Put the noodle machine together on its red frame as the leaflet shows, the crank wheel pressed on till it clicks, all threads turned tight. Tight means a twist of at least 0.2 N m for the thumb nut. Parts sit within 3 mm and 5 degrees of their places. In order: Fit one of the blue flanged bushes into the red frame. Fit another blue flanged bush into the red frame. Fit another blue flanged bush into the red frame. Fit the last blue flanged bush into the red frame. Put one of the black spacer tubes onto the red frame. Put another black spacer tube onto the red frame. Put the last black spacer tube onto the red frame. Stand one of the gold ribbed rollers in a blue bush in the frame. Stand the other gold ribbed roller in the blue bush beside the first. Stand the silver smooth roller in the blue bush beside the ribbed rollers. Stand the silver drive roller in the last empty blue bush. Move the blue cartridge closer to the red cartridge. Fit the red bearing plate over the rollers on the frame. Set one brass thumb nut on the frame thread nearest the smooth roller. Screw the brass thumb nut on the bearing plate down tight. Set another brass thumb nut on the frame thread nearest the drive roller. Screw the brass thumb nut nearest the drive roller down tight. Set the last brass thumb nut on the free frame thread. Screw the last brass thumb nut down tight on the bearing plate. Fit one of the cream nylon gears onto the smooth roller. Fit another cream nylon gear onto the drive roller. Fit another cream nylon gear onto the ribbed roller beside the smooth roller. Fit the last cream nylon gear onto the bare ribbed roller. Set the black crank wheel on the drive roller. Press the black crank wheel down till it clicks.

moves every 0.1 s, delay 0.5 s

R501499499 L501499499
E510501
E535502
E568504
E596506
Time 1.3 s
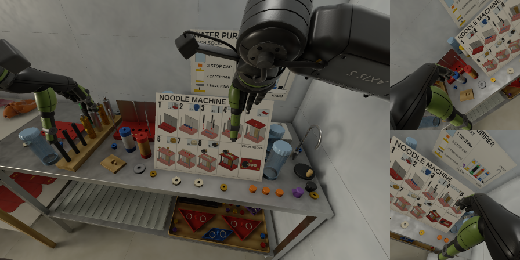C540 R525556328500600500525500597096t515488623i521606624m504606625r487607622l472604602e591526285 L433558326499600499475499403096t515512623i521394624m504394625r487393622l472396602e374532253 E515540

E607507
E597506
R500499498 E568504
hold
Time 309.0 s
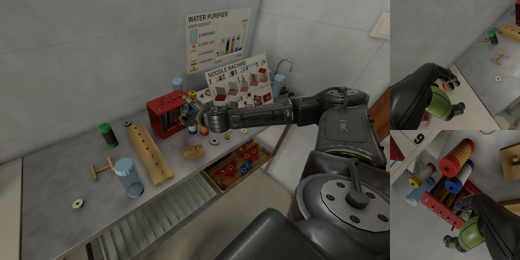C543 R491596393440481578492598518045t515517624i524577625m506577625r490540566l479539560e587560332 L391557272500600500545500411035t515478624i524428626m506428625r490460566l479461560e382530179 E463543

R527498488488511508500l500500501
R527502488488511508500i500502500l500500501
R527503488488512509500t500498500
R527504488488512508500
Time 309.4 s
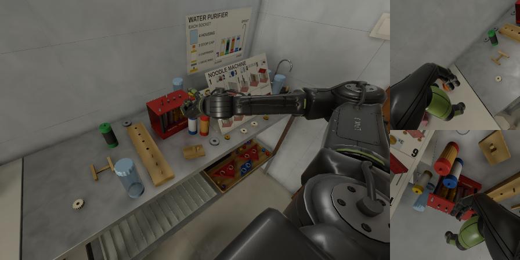C543 R498587390457490590481598502030t515527623i523571625m506571624r490540565l479539559e591555330 L391557272500600500545500411035t515478624i524428626m506428625r490460566l479461560e382530179 E463543

R526504488488512508500
R526504488488512508500
R527503488488512509500
R527503488488512509500
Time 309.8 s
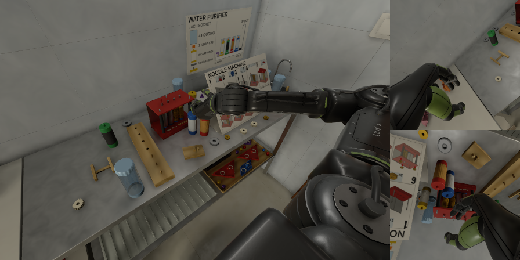C543 R510587386473502596468594489037t515521625i523573625m506573625r490540566l479539560e598555324 L390557272500600500545500411035t515478624i524428626m506428625r490460566l479461560e382530179 E463543

R527504488488511508500
R527504489488511508500
R527503490488512508500
R527503490488512508500e510505478
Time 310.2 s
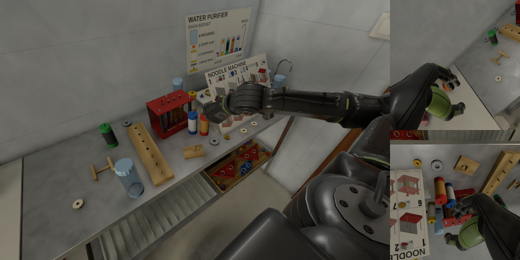C543 R522590381489518598454586479038t515521624i523573625m506573625r490540566l479539560e604554317 L390557272500600500545500411035t515478624i524428626m506428625r490460566l479461560e382530179 E463543

R527504489488512508500
R527504489488512508500
R527504490488512508500
R527504490488512509500
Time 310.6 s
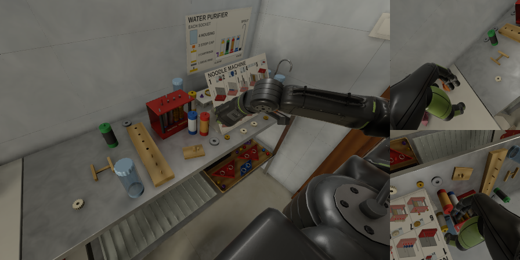C543 R534592376502535594439575474038t515520624i523573625m506573625r490540566l479539560e611554307 L390557272500600500545500411035t515478624i524428626m506428625r490460566l479461560e382530179 E463543

R527504490487511509500
R527504490487511508500e507505479
R528504490488512508500e504506482
R528504491488512508500
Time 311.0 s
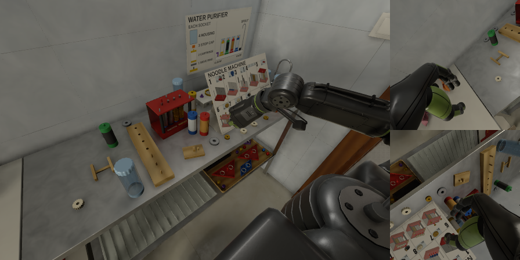C543 R546595371513552584426562473038t515520624i523573625m506573625r490540566l479539560e615556298 L390557272500600500545500411035t515478624i524428626m506428625r490460566l479461560e382530179 E463543

R528504491488512508500
R528504490488512508500
R528505490488511508500
R528505491488511508500
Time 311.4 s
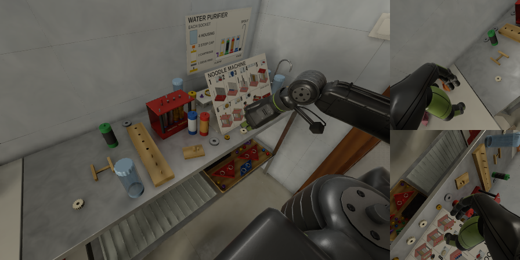C543 R558598366518569570414546477038t515520624i523573625m506573625r490540566l479539560e619558289 L390557272500600500545500411035t515478624i524428626m506428625r490460566l479461560e382531179 E463543

R528506491487512508500e501505490
R526508491487512508500
R525511492488512508500
R523516493488512508500
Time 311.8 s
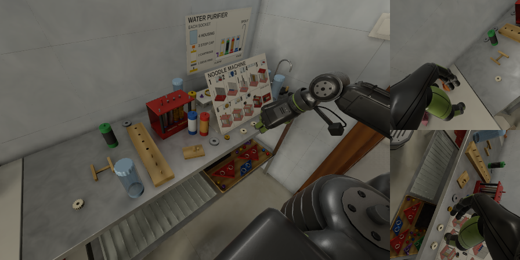C543 R570601362520582553406531486038t515520624i523573625m506573625r490540566l479539560e620559281 L390557272500600500545500411035t515478624i524428626m506428625r490460566l479461560e382530179 E463543

R521520494488511508500
R517523495488511508500
R512526497488512508500
R508527499488512507500
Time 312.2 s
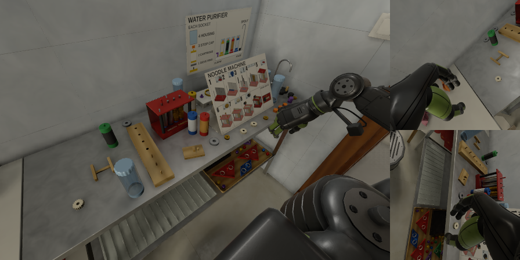C543 R582605357516593533402517498038t515520624i523573625m506573625r490540566l479539560e621560276 L390557272500600500545500411035t515478624i524428626m506428625r490460566l479461560e382530179 E463543

R505526500489510507500
R501516501493506504500
R500505500
hold
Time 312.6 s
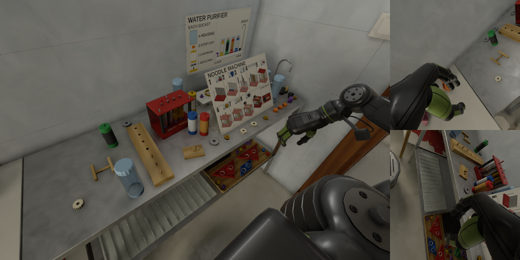C543 R590614354508599514401506513038t515520624i523573625m506573625r490540566l479539560e621561275 L390557272500600500545500411035t515478624i524428626m506428625r490460566l479461560e382530179 E463543

R499498499501500500500
hold
B501495503
B503486507
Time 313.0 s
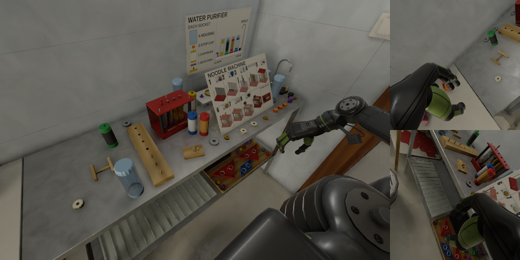C543 R591624353500600500403500524038t515520624i523573625m506573625r490540566l479539560e620562278 L390557272500600500545500411035t515478624i524428626m506428625r490460566l479461560e382530179 E463543

B505475512
B506465517
B508457522
B510451525
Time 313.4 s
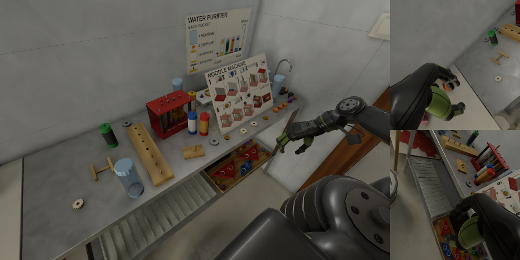C543 R591623353500600500403500525038t515520624i523573625m506573625r490540566l479539560e620562278 L390557272500600500545500411035t515478624i524428626m506428625r490460566l479461560e382530179 E463543

B512446527
B512442529
B512441530
B512442529
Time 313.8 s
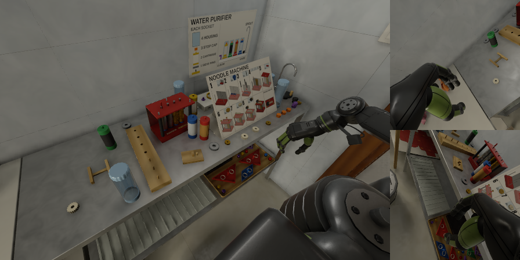C543 R592623354500600501403500525038t515520624i523573625m506573625r490540566l479539560e620562277 L391557272500600500545500411035t515478624i524428626m506428625r490460566l479461560e381530180 E463543

B512445528
B511448526
B510454523
B508461519
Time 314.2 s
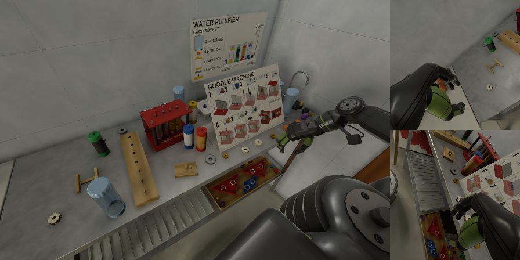C543 R591623353500600501403500525038t515520624i523573625m506573625r490540566l479539560e619562275 L390557272500600500545500411035t515478624i524428626m506428625r490460566l479461560e379530178 E463543

B506470515
B504479511
B502489506
hold
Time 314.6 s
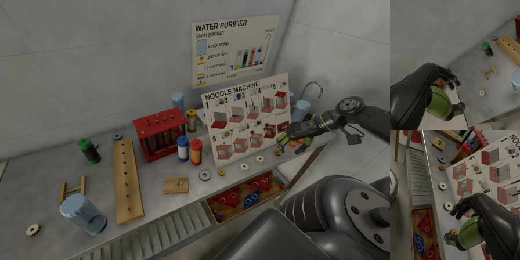C543 R591624353500600500403500524038t515520624i523573625m506573625r490540566l479539560e618562275 L390557272499600500545500411035t515478624i524428626m506428625r490460566l479461560e379530178 E463543

hold
hold
hold
hold
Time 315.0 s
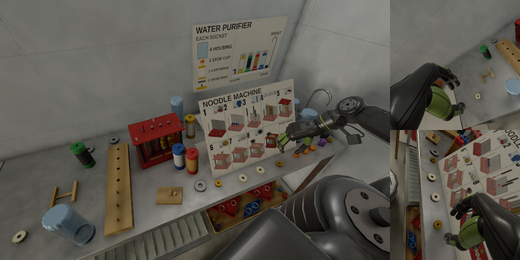C544 R591624353500600500403500525038t515520624i523573625m506573625r490540566l479539560e619562276 L390557271499600500545500411035t515478624i524428626m506428625r490460566l479461560e380531177 E463543

hold
hold
hold
R499500499
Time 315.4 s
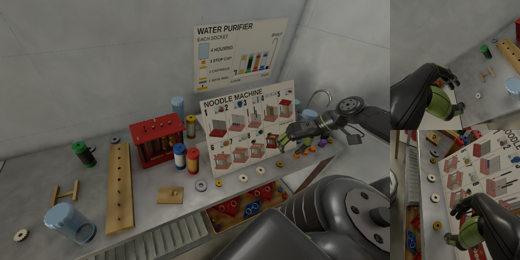C543 R591623353500600501403500525038t515520624i523573625m506573625r490540566l479539560e621562278 L390557272500600500545500411035t515478624i524428626m506428625r490460566l479461560e382531179 E463543

R499506500
R499513502
R498516502
R499514502
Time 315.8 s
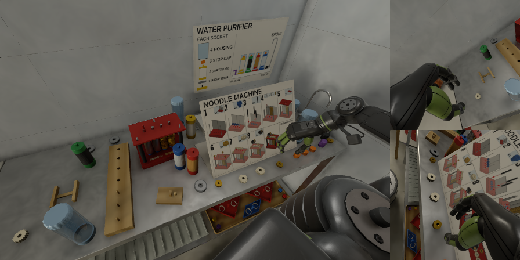C543 R591624353500600500403500525038t515520624i523573625m506573625r490540566l479539560e620562278 L390557272500600500545500411035t515478624i524428626m506428625r490460566l479461560e382530179 E463543

R499508501
R499502500
hold
hold
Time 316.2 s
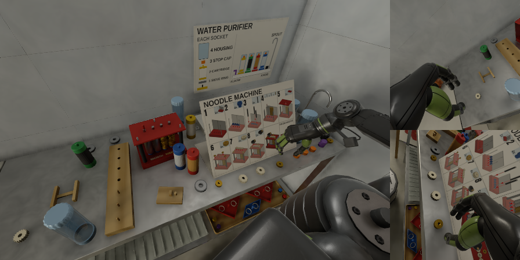C543 R591627354500600500403500525038t515520624i523573625m506573625r490540566l479539560e620563279 L390557272500600500545500411035t515478624i524428626m506428625r490460566l479461560e382530179 E463543

hold
hold
R498499500
hold
hold
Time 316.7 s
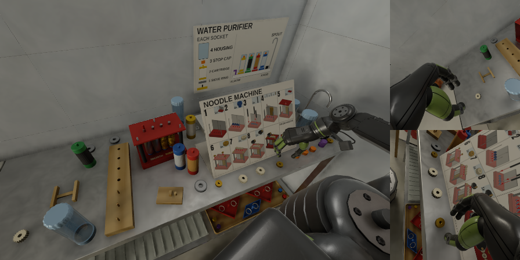C543 R591631354500600500403500525038t515520624i523573625m506573625r490540566l479539560e620563280 L390557272500600500545500411035t515478624i524428626m506428625r490460566l479461560e382530179 E463543

hold
R496507495
R493515491
R494519492
R496518496
R498517498
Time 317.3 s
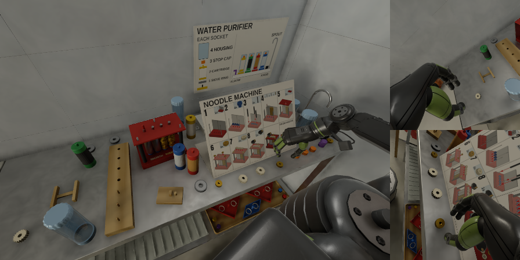C543 R591631354500600500403500525038t515520624i523573625m506573625r490540566l479539560e620563281 L390557272500600500545500411035t515478624i524428626m506428625r490460566l479461560e382530179 E463543

R499515499
R499509500
hold
hold
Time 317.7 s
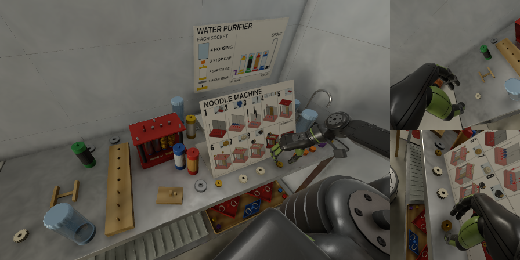C543 R589637352500600500403500524038t515520624i523573625m506573625r490540566l479539560e620564280 L390557272500600500545500411035t515478624i524428626m506428625r490460566l479461560e382530179 E463543

R500499499
hold
R499501499
R499502500
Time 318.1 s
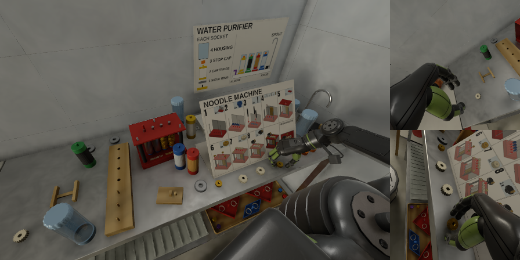C543 R588643352500600500403500525038t515520624i523573625m506573625r490540566l479539560e619566281 L390557272500600500545500411035t515478624i524428626m506428625r490460566l479461560e382530179 E463543

hold
Rm501501500
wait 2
R500500500t500513500i500489500m500489500
R500499500
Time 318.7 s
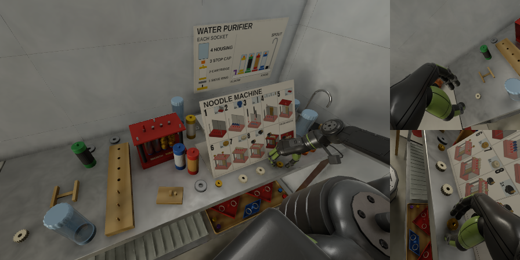C543 R589643352500600500403500525038t515520624i523573625m506573625r490540566l479539560e619566281 L390557272500600500545500411035t515478624i524428626m506428625r490460566l479461560e382530179 E463543

Rt500503500i500498500m499498500
Rt500509497i500497499m499496498r500500498l500500499
Rt501517495i499493498m499492497r500500497l501500497
Rt502521493i499489497m500489496
Rt501516495i499492498m500491497r500500497l501500497
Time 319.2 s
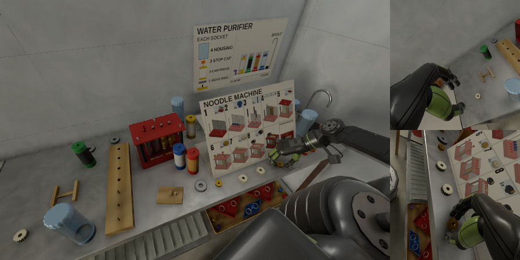C543 R589643352500600500403500525028t515525625i524568625m507568626r490540566l479539560e619566281 L390557272500600500545500411035t515478624i524428626m506428625r490460566l479461560e382530179 E463543

Rt501512496i499494498m500493497r500500497
Rl500500498
Rr500500497l500500498
Ri499495499m500493498l500500498
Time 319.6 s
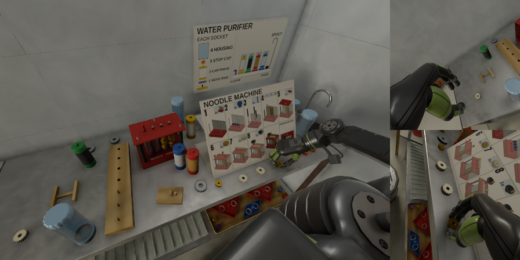C543 R589643352500600500403500525018t515531624i524564625m506564625r490540564l479539558e619566281 L390557272500600500545500411035t515478624i524428626m506428625r490460566l479461560e382530179 E463543

hold
R499496500500499500500r499501497l500501498
R499482499
R497466499500498500500
R492455498500497500500i499494498r500501499l500501499
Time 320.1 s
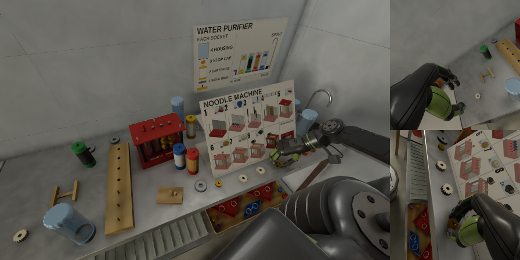C543 R589643352500600500403500525018t515531624i524563625m506564625r491540560l479539554e619566281 L390557272500600500545500411035t515478624i524428626m506428625r490460566l479461560e382530179 E463543

R486449496500495500500t501513496
R477451494499494500500t501515496i499493498m499491497r500501499l500501499
R468456492499494500500t501517495i499492498m499490496r500501499e500495501
R461462491500494500500t501518494
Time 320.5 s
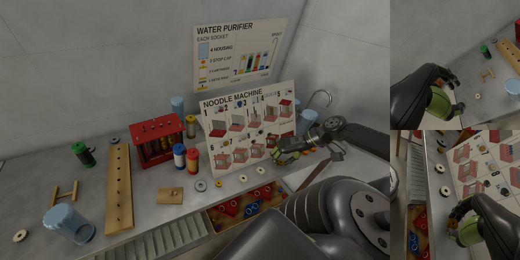C543 R588638352500600500403500523018t515531624i524564625m506565625r490541557l479540552e620565280 L390557272500600500545500411035t515478624i524428626m506428625r490460566l479461560e382530179 E463543

R457467490500494500500t502519493i499490497m500489495r500501499
R454470489500494500500
R453470489500494500500
R453471490499494501500
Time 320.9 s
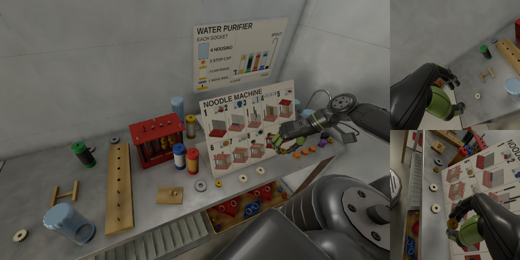C543 R581618350500600500401500516018t515531624i524564625m506564625r490542556l478541551e621560278 L390557272500600500545500411035t515478624i524428626m506428625r490460566l479461560e382530179 E463543

R452472491499494501500e493499528
R452473493500494500500
R452474496500494500500
R450475499500494501500
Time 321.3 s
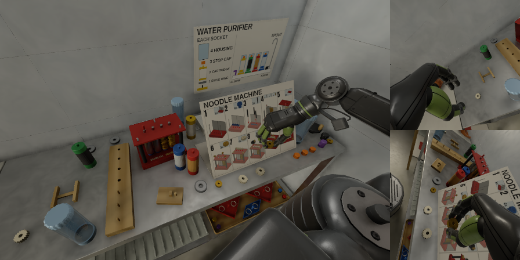C543 R563604346501600501400501507017t516532624i524563625m506564625r490543556l478542551e620559280 L390558272500600500545500411035t515478624i524428626m506428625r490460566l479461560e382531179 E463543

R449477502500494501500
R450479505500494501500
R450481508500494501500
R449483512500494500500t500513496i498494498m500492497
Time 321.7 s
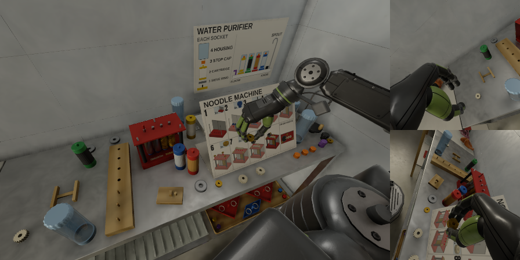C543 R543592342501600500400501498017t516532624i524563625m506564625r490543556l478542551e618557292 L390557272500600500545500411035t515478624i524428626m506428625r490460566l479461560e382531179 E463543

R450486516500495500500
R450490520500495501500
R452493524501494501500t500515496i499493498m500491497
R454495527501494500500t501518494i499492497m500490496e453492529
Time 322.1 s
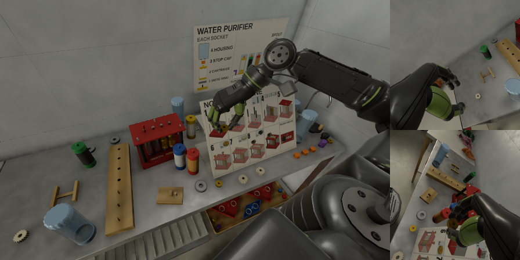C543 R521583344500600500401500489017t516532624i524563625m506564625r490543556l478542551e608554311 L390557272500600500545500411035t515478624i524428626m506428625r490460566l479461560e382530179 E463543

R456497529500494500500t501520493i499491497e451492525
R457498531501494501500e450494521
R457501531501494501500m499489496e446495518
R457506531501494500500
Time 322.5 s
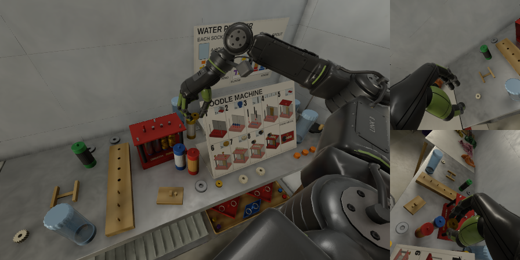C543 R499578352500600499402500481018t515531624i523563625m506564625r490543556l478542551e591551330 L390557272500600500545500411035t515478624i524428626m506428625r490460566l479461560e382530179 E463543

R460513529501494500500
R468527524501494501500
R478539517501495501500
R490541509501496500500
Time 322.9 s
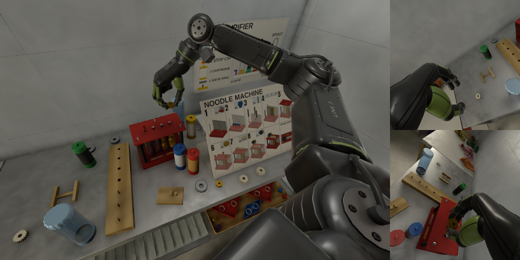C543 R480577365500600500404500472017t515531624i524563625m507564625r490543556l478542551e569547341 L391557272500600500545500411035t515478624i524428626m506428625r490460566l479461560e382530179 E463543

R498533503501497500500
R502519500t502516495i499493498m500490496
Rt501513497i499495499m500492497
hold
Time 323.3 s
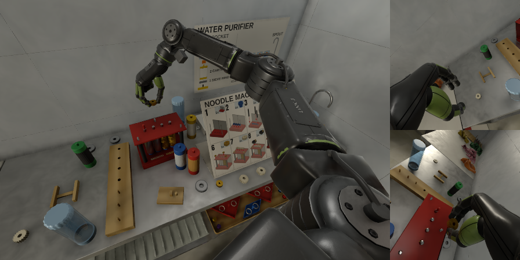C543 R464585376500600500407500463017t515531624i524563625m506564625r490543556l478542551e547549345 L391557272500600500545500411035t515478624i524428626m506428625r490460566l479461560e383530179 E463543

hold
R500499500t501514496
hold
R501501499
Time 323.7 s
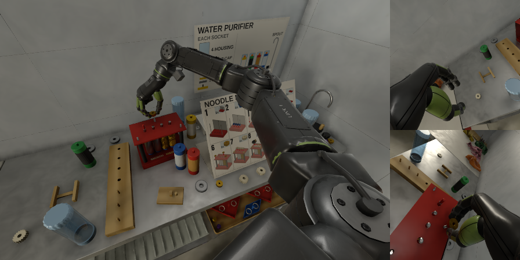C543 R462597378501600500408501460017t515531624i524563625m506564625r490543556l478542551e542555346 L391557272500600500545500411035t515478624i524428626m506428625r490460566l479461560e383530178 E463543

R502505499e500501500
R502508499e500502500
R501507499e499502500
R501504499
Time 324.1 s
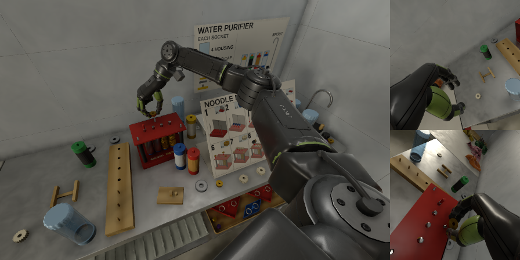C543 R462597378500600501408501460018t515531624i524563625m507564625r490543556l478542551e542555346 L391557272500600500545500411035t515478624i524428626m506428625r490460566l479461560e383530179 E463543

R501502499
hold
R501500499
hold
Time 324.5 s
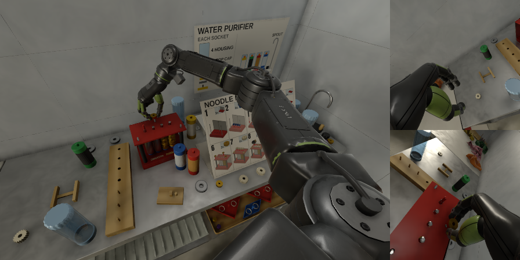C543 R462600378501600501408501460018t515531624i524563625m507564625r490543556l478542551e542556346 L391557272500600500545500411035t515478624i524428626m506428625r490460566l479461560e383530178 E463543

hold
hold
hold
hold
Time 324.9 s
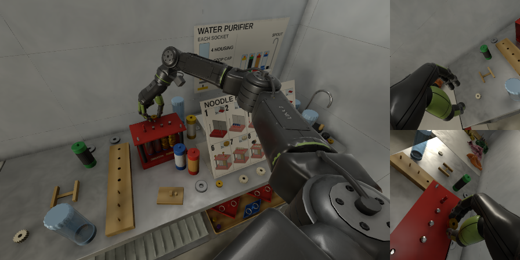C543 R462601378500600501408501460018t515531624i524563625m507564625r490543556l478542551e542557346 L391557272500600500545500411035t515478624i524428626m506428625r490460566l479461560e383530179 E463543

R502499499
hold
hold
hold
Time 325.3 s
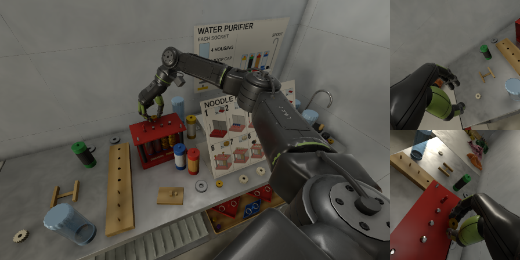C543 R462602378501600500408501460018t516531624i524563625m507564625r490543556l478542551e542557346 L391557272500600500545500411035t515478624i524428626m506428625r490460566l479461560e383530179 E463543

R501501499
R501502499
R501503499
R501503499
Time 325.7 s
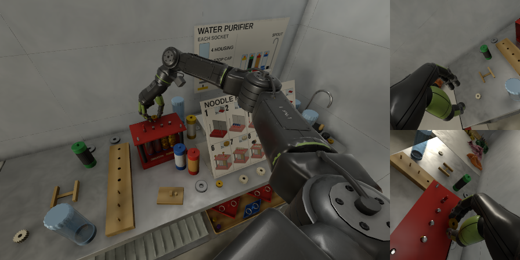C543 R463602378500600501408501460018t516531624i524563625m507564625r490543556l478542551e543557346 L391557272500600500545500411035t515478624i524428626m506428625r490460566l479461560e383530178 E463543

R501503499
R501502500
Rt501516495i499493498m499491496
Rt501518494i499492498m499490496
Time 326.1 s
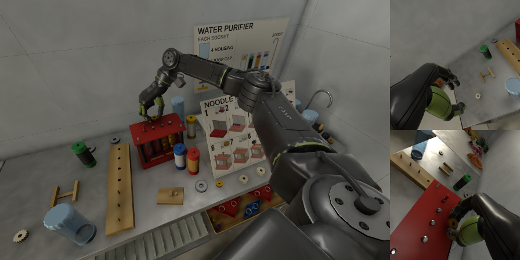C543 R463603378501600500408501460018t516531624i524563625m507564625r490543556l478542551e543557346 L391557272500600500545500411035t515478624i524428626m506428625r490460566l479461560e383530178 E463543

Rt502520493i498491497m499489495
hold
R501502500500501500500t501520493
R499501500499507500500
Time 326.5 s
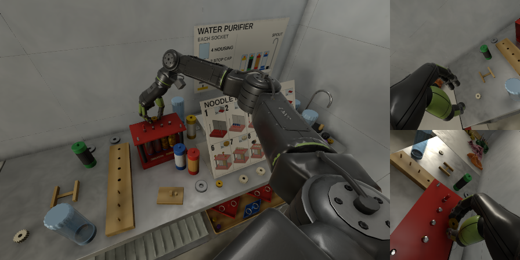C543 R462604378500600501408500460018t516531624i524563625m506564625r490543556l478542551e543558346 L391557272500600500545500411035t515478624i524428626m506428625r490460566l479461560e383531179 E463543

R498500500499515500500
R498500501500527500500e523491499
R498500501501538500500
R499499500501542500500
R499499500500541501500
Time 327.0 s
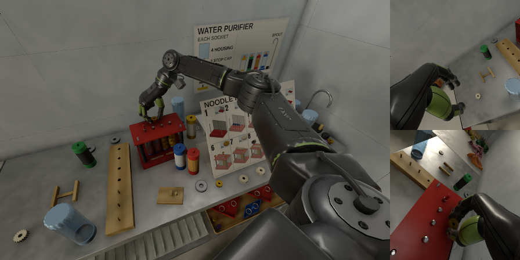C543 R462604378500600500408500460017t516531624i523563625m505563624r490543556l478542551e543558346 L391557272500600500545500411035t515478624i524428626m506428625r490460566l479461560e383530179 E463543

R498500501500540501500
R498499501501539501500t500521493i499493498m500492497e500481499
R499499500501539501500
R499500500500540500500e485487501
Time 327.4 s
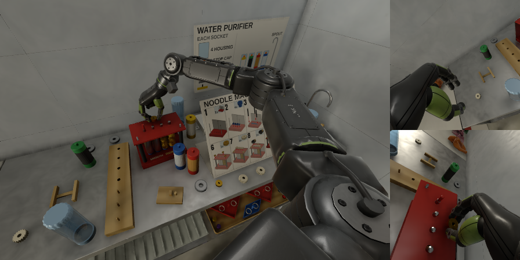C543 R462603378501600500400501496017t516530624i523562625m505562624r490543556l478542551e550554346 L390557272500600500545500411035t515478624i524428626m506428625r490460566l479461560e382530179 E463543

R499500501500545500500
R499500501501551500500
R500500501501554500500e458492500
R500500501500555500500
